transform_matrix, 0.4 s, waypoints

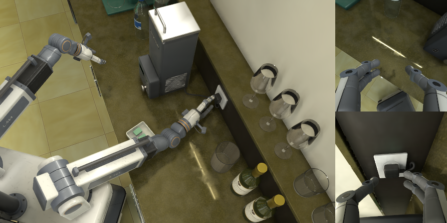R 570 -586 103, 85 -53 -1, 0 2 -100, 54, tips 0 -36 145, 12 34 146, -12 35 146. L 657 -43 111, 45 -30 -84, -43 -90 9, 55, tips 0 40 146, 12 -32 147, -12 -32 147. Camera -89 -504 1253, 44 7 -89, 24 -97 5
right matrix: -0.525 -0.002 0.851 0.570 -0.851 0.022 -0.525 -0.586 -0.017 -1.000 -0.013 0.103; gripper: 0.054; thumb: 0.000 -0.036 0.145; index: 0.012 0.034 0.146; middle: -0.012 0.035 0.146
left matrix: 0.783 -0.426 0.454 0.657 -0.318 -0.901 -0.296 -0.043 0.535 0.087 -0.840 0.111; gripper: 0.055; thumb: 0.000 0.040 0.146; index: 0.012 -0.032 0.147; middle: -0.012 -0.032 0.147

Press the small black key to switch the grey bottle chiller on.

right matrix: -0.525 0.000 0.851 0.558 -0.851 0.019 -0.525 -0.570 -0.016 -1.000 -0.010 0.118; index: 0.012 0.035 0.146; middle: -0.012 0.036 0.146
left matrix: 0.595 -0.580 0.557 0.648 -0.380 -0.813 -0.441 -0.124 0.708 0.050 -0.704 0.079; gripper: 0.044; thumb: 0.000 0.032 0.145; index: 0.012 -0.029 0.147; middle: -0.012 -0.029 0.147
